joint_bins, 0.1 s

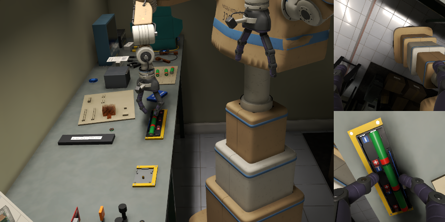R joints 88 10 -116 82 -64 1 -145, 403 -144 76, 1 0 -100, 61 -79 1, 30, tips 0 -24 147, 0 22 147. L joints 155 47 -121 135 -75 43 -98, 260 305 374, 0 0 -100, 0 -100 0, 126, tips 0 75 146, 0 -74 147. Torso joints 628. Base. Camera 853 1050 730, -35 -81 -46, -90 43 -8

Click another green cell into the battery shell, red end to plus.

126 143 135 142 121 120 169 70 128 128 128 128 128 128 128 128 128 128 128 128 128 255 128 128 128 128 128 128 128 128 128 128
